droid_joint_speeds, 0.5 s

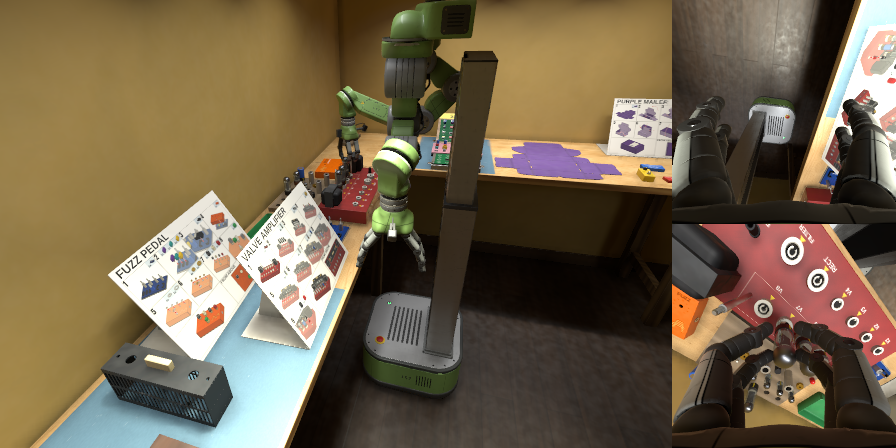R joints -10 -55 86 82 120 148 -4, 352 -150 174, 0 0 -100, -69 73 0, 22, tips 18 -19 147, 18 19 147, -18 20 147, -18 -20 147. L joints 96 -30 92 51 120 149 -149, 45 574 203, 0 0 -100, 99 12 0, 126, tips 18 74 147, 18 -74 147, -18 -74 147, -18 74 147. Torso joints 835. Base. Camera -54 1258 722, 28 -81 -51, -95 -30 -4

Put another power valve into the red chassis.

[0.01, 0.06, -0.14, 0.06, 0.08, -0.09, 0.07, 0.82, 0.000, 0.000, 0.000, 0.000, 0.000, 0.000, 0.000, -0.003, -0.002, 0.000, 0.002, -0.001, 0.00, 0.00, 0.00, 0.00, 0.00, 0.00, 0.00, 0.00, 0.000, 0.000, 0.000, 0.000, 0.000, 0.000, 0.000, 0.000, 0.000, 0.000, 0.000, 0.000, 0.000, 0.000, 0.000, 0.000]
